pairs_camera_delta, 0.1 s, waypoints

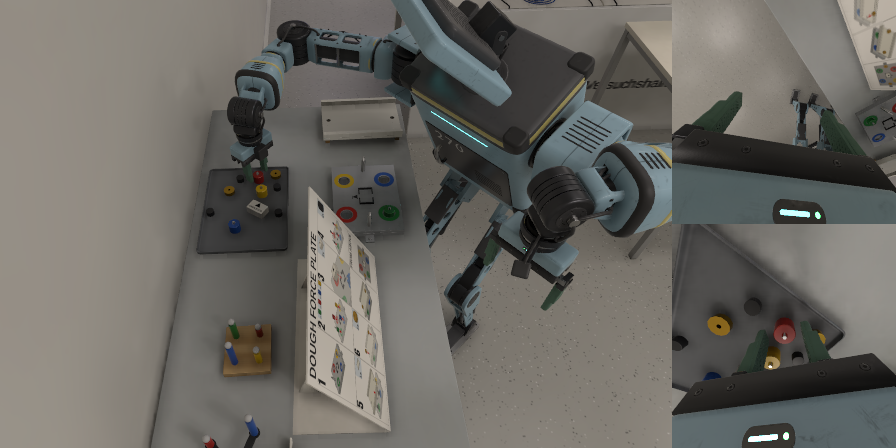R -222 -145 1374, 1 63 77, 63 -61 48, 46. L 316 97 849, 1 63 77, -66 -58 48, 110. Base. Camera 1006, -1 -63 -77

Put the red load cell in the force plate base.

R: position x=+1 y=+6 z=+6 rotation rx=-0.1 ry=+0.0 rz=+0.0 | L: position x=+0 y=-1 z=-1 rotation rx=-0.1 ry=+0.0 rz=+0.1 | base forward=+0 left=+0 turn_left=+0.0
